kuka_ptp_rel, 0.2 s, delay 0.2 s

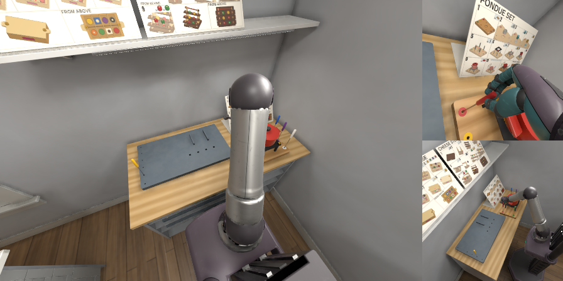R joints 23 35 -13 104 5 -1 6, 532 -309 194, 8 -6 -100, 74 -66 10, 4, tips 15 36 124, 24 56 126, 6 54 125, -10 38 58, -21 40 52. Torso joints 809. Base. Camera 14 122 832, 60 -26 -76, -39 -92 0

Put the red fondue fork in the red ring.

PTP_REL {A1 -0.25, A2 -0.42, A3 -0.24, A4 -0.03, A5 0.03, A6 0.48, A7 0.01}
GRIP(0.0)
